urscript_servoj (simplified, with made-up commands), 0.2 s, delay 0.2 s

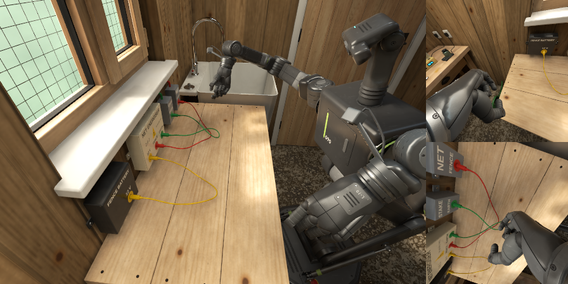R joints 84 84 -50 102 105 -86 145, 487 -393 190, 58 71 -41, -16 -40 -90, 22, tips 16 21 106, 17 73 108, 7 43 74, -10 40 66, -21 39 59. L joints 109 80 -53 128 88 -95 79, 408 301 262, 16 -34 -93, -91 -42 0, 13, tips 17 -27 107, 17 -66 107, 7 -43 74, -10 -40 66, -22 -39 59. Torso joints 173. Base. Camera 607 522 641, -11 -78 -62, -99 14 -1
right: servoj([1.4710, 1.4745, -0.8809, 1.7884, 1.8340, -1.5062, 2.5259])
right: rq_move(198)
right: set_thumb([0.016, 0.021, 0.106])
right: set_index([0.017, 0.073, 0.108])
right: set_middle([0.007, 0.043, 0.074])
right: set_ring([-0.010, 0.040, 0.066])
right: set_little([-0.021, 0.039, 0.059])
left: servoj([1.8945, 1.3898, -0.9325, 2.2391, 1.5397, -1.6556, 1.3856])
left: rq_move(221)
left: set_thumb([0.017, -0.027, 0.107])
left: set_index([0.017, -0.066, 0.107])
left: set_middle([0.007, -0.043, 0.074])
left: set_ring([-0.010, -0.040, 0.066])
left: set_little([-0.022, -0.039, 0.059])
set_torso([0.173])
set_base([0.000, 0.000, 0.0000])

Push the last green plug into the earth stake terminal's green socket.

halt
